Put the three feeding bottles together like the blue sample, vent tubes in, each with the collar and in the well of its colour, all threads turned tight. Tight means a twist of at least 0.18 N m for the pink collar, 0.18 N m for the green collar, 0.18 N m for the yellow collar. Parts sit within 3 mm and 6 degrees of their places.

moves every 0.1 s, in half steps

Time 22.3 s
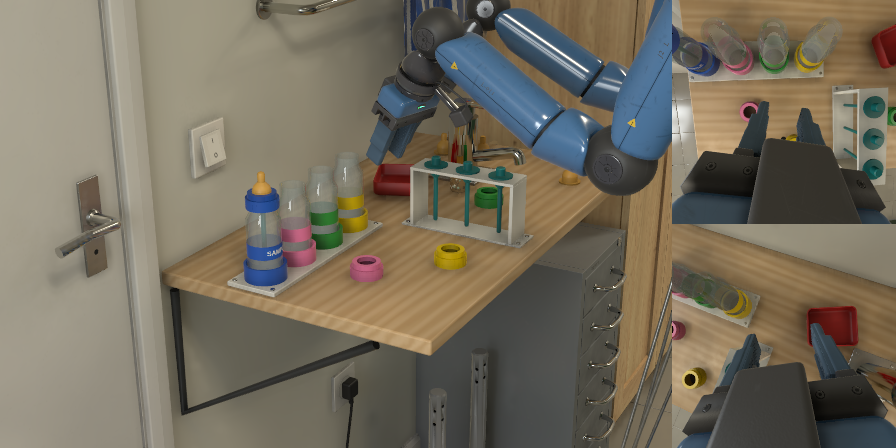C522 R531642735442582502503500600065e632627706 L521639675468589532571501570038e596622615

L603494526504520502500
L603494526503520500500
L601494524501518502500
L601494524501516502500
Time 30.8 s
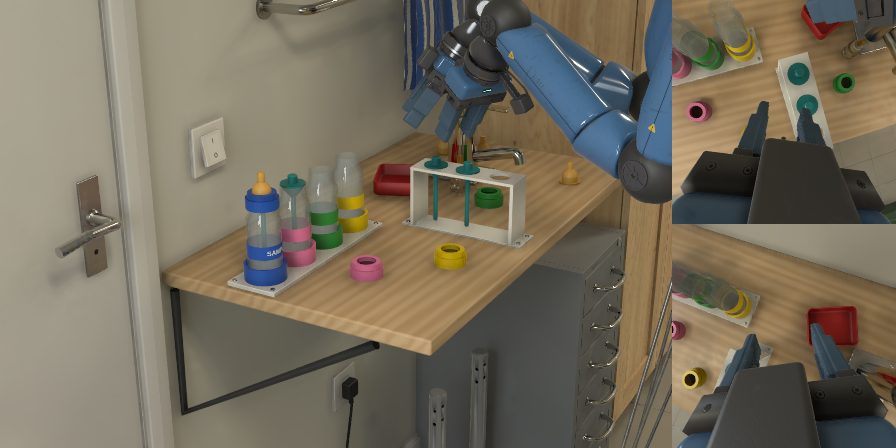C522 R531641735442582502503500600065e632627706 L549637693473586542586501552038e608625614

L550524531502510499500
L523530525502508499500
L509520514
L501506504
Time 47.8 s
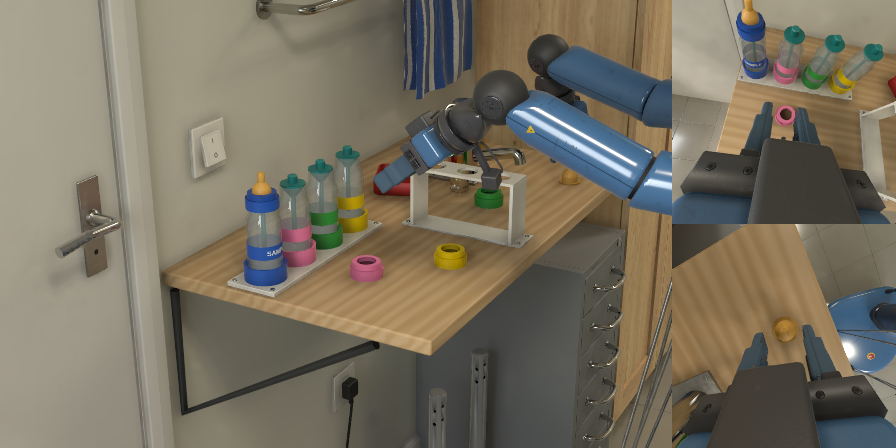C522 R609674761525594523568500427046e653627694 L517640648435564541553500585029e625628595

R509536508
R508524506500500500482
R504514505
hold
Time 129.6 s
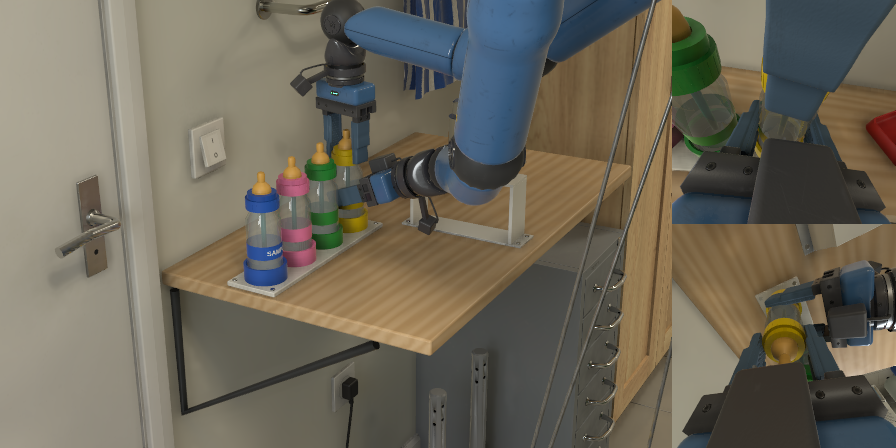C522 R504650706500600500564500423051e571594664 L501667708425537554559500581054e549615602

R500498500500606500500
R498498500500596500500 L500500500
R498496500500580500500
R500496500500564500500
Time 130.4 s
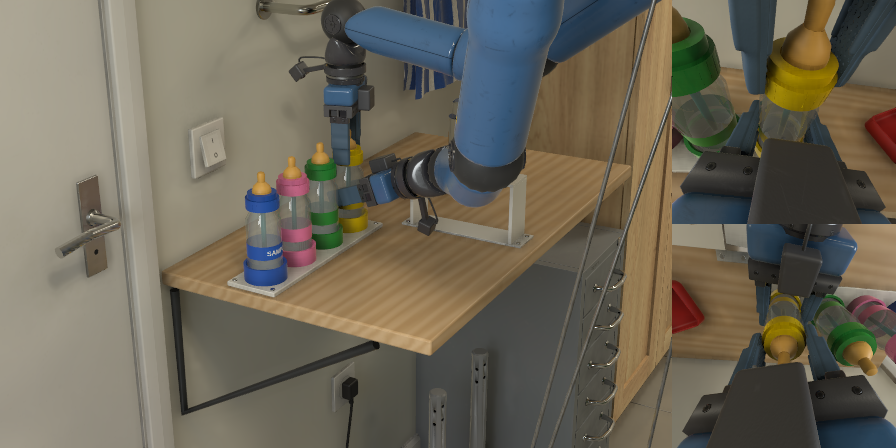C522 R503650706500600500471500404051e571594664 L501667708426537556560501580054e549615602

hold
R500498498500504500511 L498500500500498498514
hold
hold
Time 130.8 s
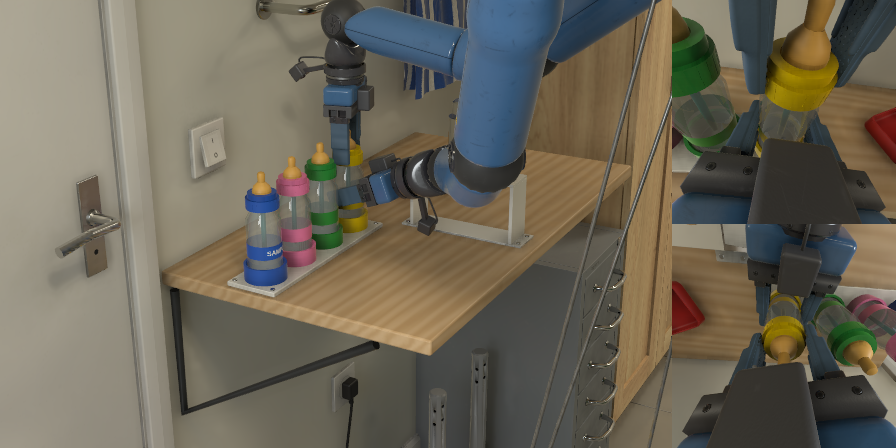C522 R503650706500600500471500404051e571595664 L501667708426537556560500580054e549615601

hold
hold
L500498500500498500500
hold
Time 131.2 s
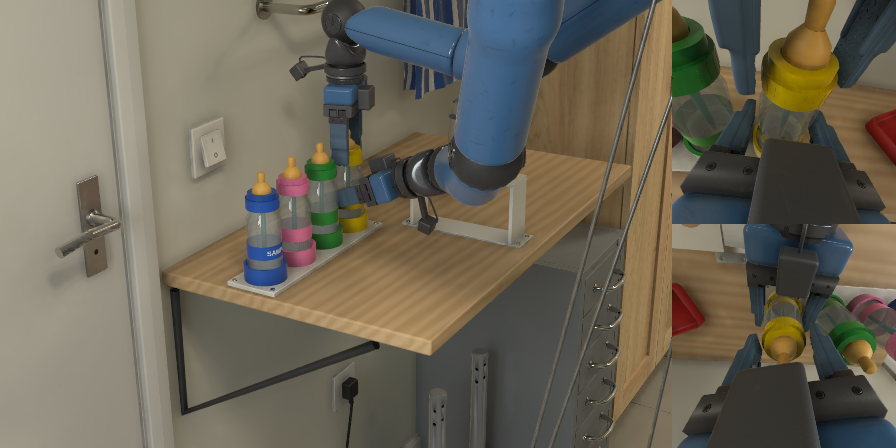C522 R503650706500600500470500405062e571595664 L501667708425538555559500581068e549615602

hold
hold
hold
R500478500
R502458500 L502498499
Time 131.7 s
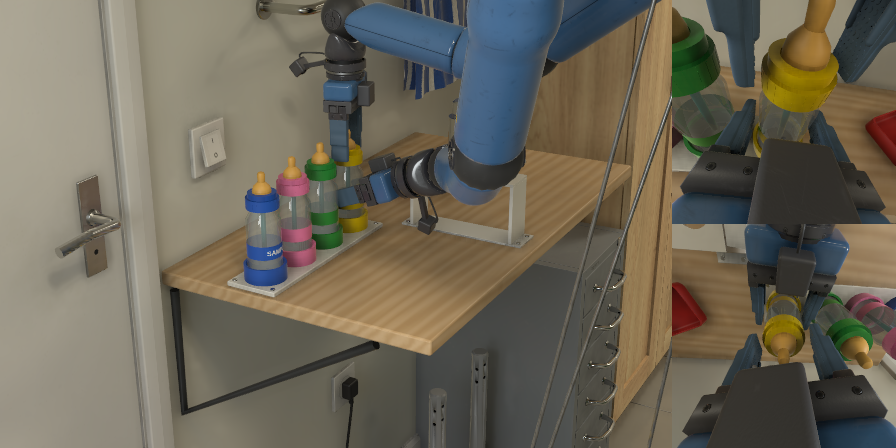C522 R503647706500600500470500405062e571594664 L501667708425538555559500581068e549615602

R510456502501500502500 L516492487
R522466503503498503500 L531484475
R547470510507498506500 L541480469
R570470515512498511500 L546474466
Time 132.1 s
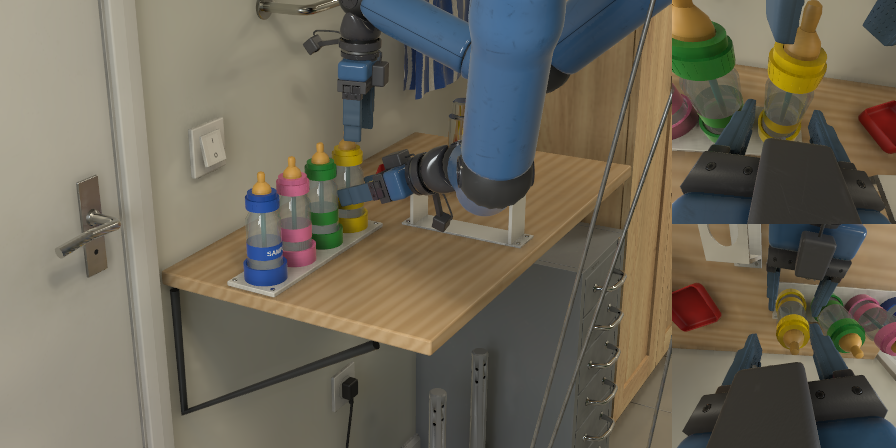C522 R511639708496600504471503404062e576599663 L508664703425538555559500581068e551619595

R585476521513498514500 L549464459497500497500
R590480527515498514500 L547454452494500492500
R588484534520496517500 L532444444491500487500
R583488537524496520500 L518438436488500483500
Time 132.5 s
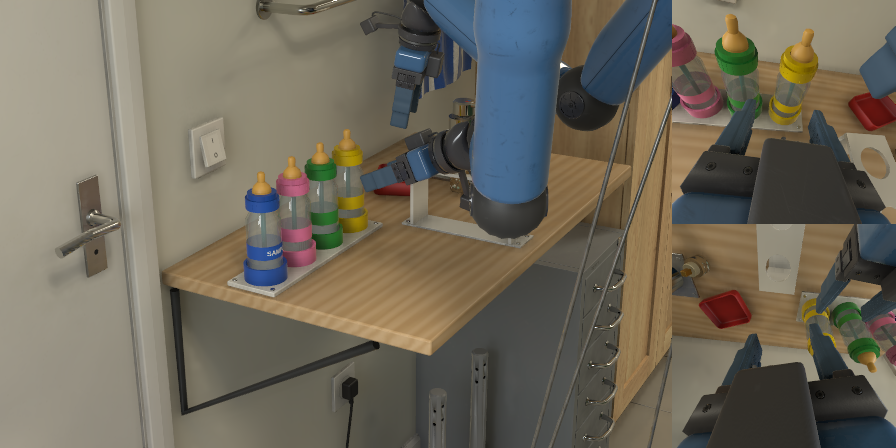C522 R530635715482597517472512405062e592613659 L516653692429546553559500580068e553624582

R568490531522496520500 L505440431484498480500
R550490521515498514500 L499446430483498477500
R526494511507498506500 L498454442486500480500
R507500504502500500500 L499466456489500487500
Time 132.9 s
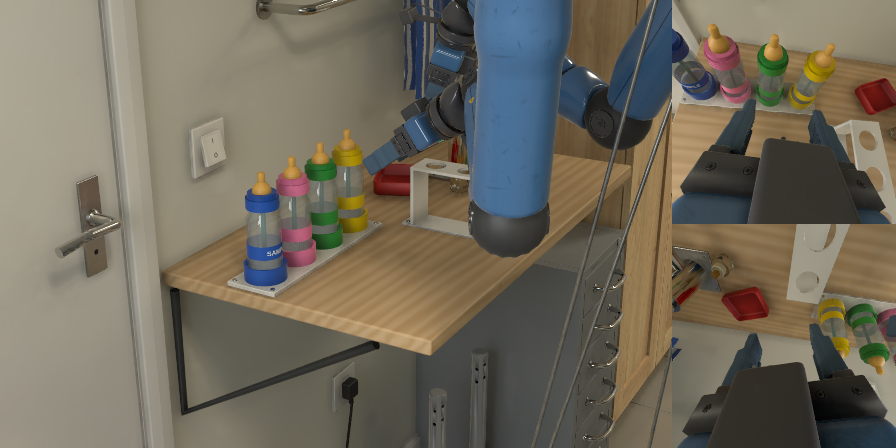C522 R539633718473593526473518406062e604619654 L517641678437562547560500580068e552626573

R500502502 L497482479494498492500
L497494495497498497500
R500500500 L498498500
hold
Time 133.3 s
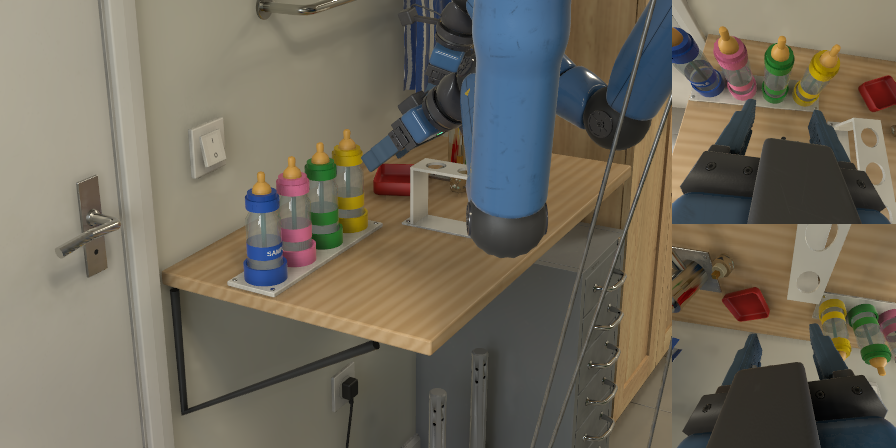C522 R539633719474593526472519406062e604619654 L517640676438565545559500581068e552626573

hold
hold
L500500500
hold
hold
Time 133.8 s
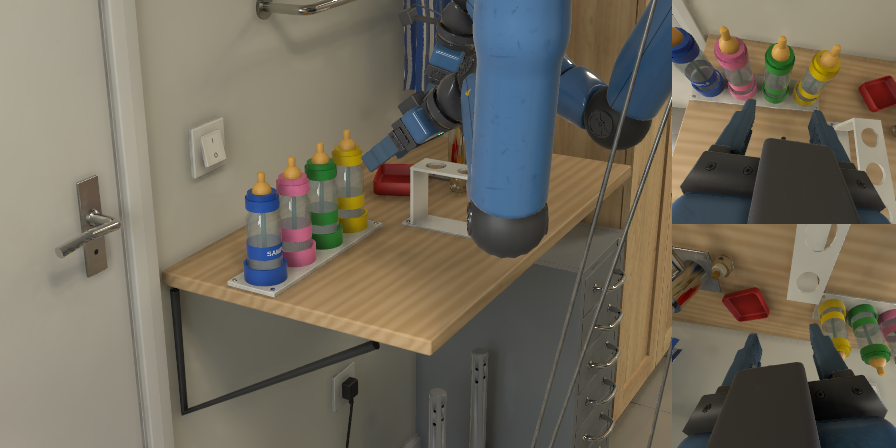C522 R539633718474593526472519406062e604619654 L517640676438564545559500581068e552626573

hold
hold
hold
hold
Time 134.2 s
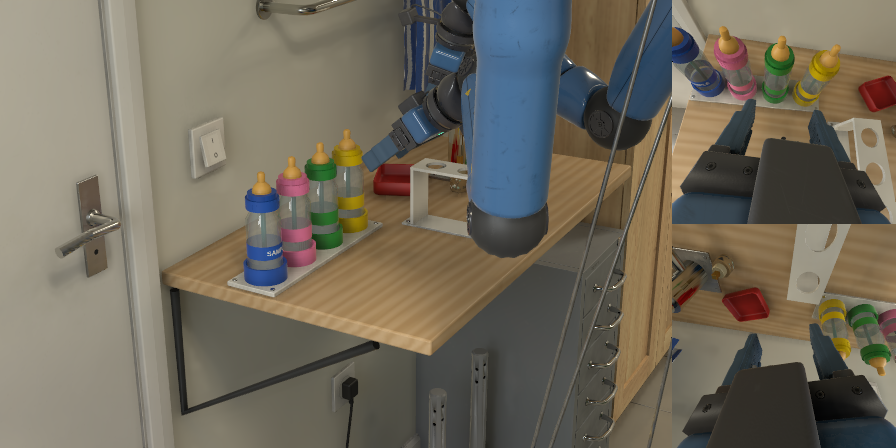C522 R539633718474593526472519406062e604619654 L517640676438564545559500581068e552626573

hold
hold
hold
hold
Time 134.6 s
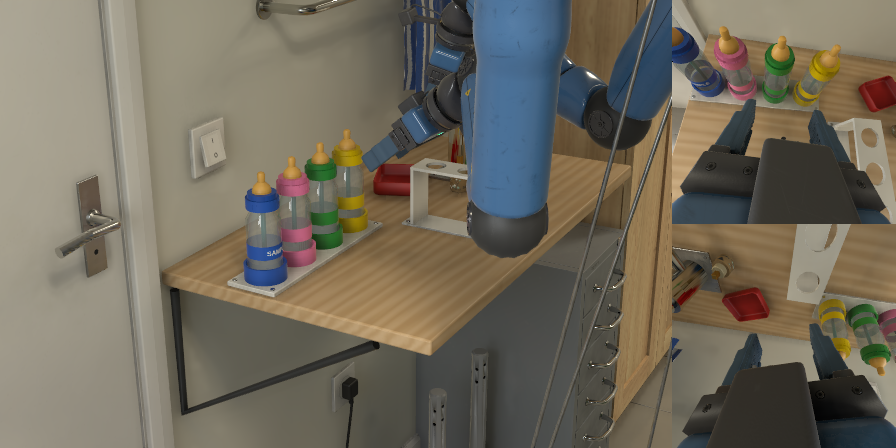C522 R539633718474593526472519406062e604619654 L517640676438564545559500581068e552626573

done
